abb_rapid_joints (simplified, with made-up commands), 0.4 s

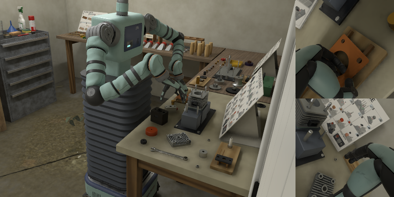R joints 19 40 -10 127 76 -106 49, 420 -220 192, 0 0 -100, 91 42 0, 81, tips 13 -10 103, 18 89 104, 3 89 105. L joints 33 66 -76 126 41 -74 101, 299 231 9, -24 2 -97, -97 7 24, 5, tips 15 -24 90, 15 -47 91, 6 -36 62. Torso joints 322. Base. Camera 817 -1274 694, -41 82 -41, 89 46 3
T_ROB_R: MoveAbsJ [18.8,40.3,-10.3,127.2,76.4,-106.3,48.7], v10, fine, tool0;
T_ROB_R: g_MoveTo 80.6;
T_ROB_R: Set_thumb [13.1,-10.0,102.9];
T_ROB_R: Set_index [18.1,88.9,104.3];
T_ROB_R: Set_middle [3.4,89.4,105.1];
T_ROB_L: MoveAbsJ [32.7,65.9,-75.8,126.2,40.9,-74.4,100.6], v10, fine, tool0;
T_ROB_L: g_MoveTo 5.4;
T_ROB_L: Set_thumb [14.5,-24.0,90.3];
T_ROB_L: Set_index [15.4,-47.5,91.4];
T_ROB_L: Set_middle [5.7,-36.4,61.8];
Set_torso [321.8];
Set_base [0.0,0.0,0.0];

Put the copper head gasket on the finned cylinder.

T_ROB_R: MoveAbsJ [18.8,40.3,-10.4,127.1,76.4,-106.3,48.6], v10, fine, tool0;
T_ROB_R: Set_thumb [13.1,-10.3,102.9];
T_ROB_R: Set_index [18.0,88.8,104.4];
T_ROB_R: Set_middle [3.4,89.7,105.1];
T_ROB_L: MoveAbsJ [38.6,65.1,-76.7,122.3,57.6,-75.3,94.8], v60, fine, tool0;
T_ROB_L: g_MoveTo 0.0;
T_ROB_L: Set_thumb [15.5,-29.0,88.3];
T_ROB_L: Set_index [16.5,-42.4,89.0];
T_ROB_L: Set_middle [5.7,-36.4,56.6];
Set_base [-0.1,0.0,0.0];
